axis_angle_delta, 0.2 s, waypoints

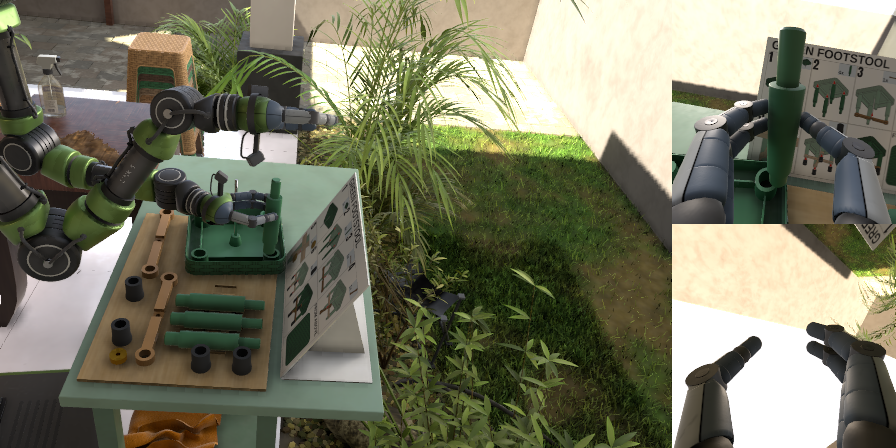R 700 -190 485, 93 31 -20, -36 84 -40, 49, tips 0 -34 146, 12 33 147, -12 33 147. L 649 -2 172, 100 -6 -5, -6 -100 5, 28, tips 0 23 144, 12 -22 146, -12 -22 146. Base. Camera 512 -1179 950, 20 81 -56, 98 -17 10

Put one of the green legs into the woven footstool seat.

right position: 0.0 0.0 0.0; rotation: 0.97 -0.22 0.07 0.1; gripper: 5.0; thumb: 0.0 0.0 0.0; index: 0.0 0.0 0.0; middle: 0.0 0.0 0.0
left position: 0.2 0.9 -0.7; rotation: 0.57 -0.53 0.63 5.4; gripper: 1.3; thumb: 0.0 -3.0 -1.4; index: 0.0 2.4 -1.0; middle: 0.0 2.4 -1.0
base: 0.0 0.0 0.0
